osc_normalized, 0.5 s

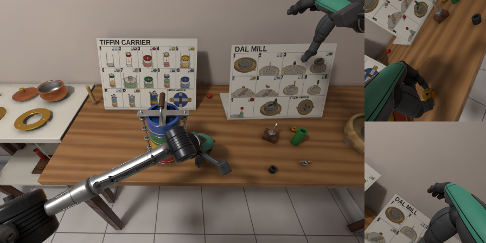R 578 -295 379, 56 10 -82, 81 14 57, 96, tips 15 -19 120, 21 113 120, 3 113 122, -12 114 118, -26 105 102. L 419 -68 42, 1 0 -100, -82 57 -1, 11, tips 15 -29 124, 15 -65 125, 6 -44 64, -10 -41 57, -21 -41 52. Base. Head 0 42. Camera 112 0 542, 70 0 -72, 0 -100 0

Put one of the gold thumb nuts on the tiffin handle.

[0.000, 0.000, 0.000, 0.000, 0.000, 0.000, -1.00, 0.000, 0.000, 0.000, 0.000, 0.000, 0.000, 0.000, 0.000, 0.000, 0.000, 0.000, 0.000, 0.000, 0.000, 0.000, 0.014, 0.036, 0.653, 0.000, 0.000, 0.000, 1.00, 0.000, 0.000, 0.000, 0.000, 0.000, 0.000, 0.000, -0.006, -0.004, 0.000, -0.006, -0.006, -0.002, -0.006, -0.004, 0.000, 0.000, 0.000, 0.000, 0.000]
